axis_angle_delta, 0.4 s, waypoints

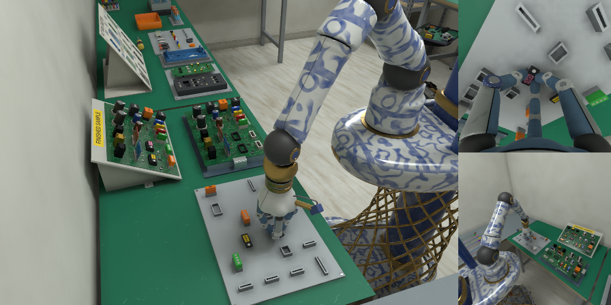R 459 254 19, 0 1 -100, 92 40 0, 10, tips 0 -22 147, 7 5 148, -7 5 147. Base. Camera 632 792 697, -10 -78 -62, -99 14 -2

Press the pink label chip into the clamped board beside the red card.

position: 0.1 -0.2 0.9; gripper: 0.0; thumb: 0.0 0.9 -0.3; index: -0.7 -0.6 -0.5; middle: 0.7 -0.5 -0.5
base: 0.0 0.0 0.0
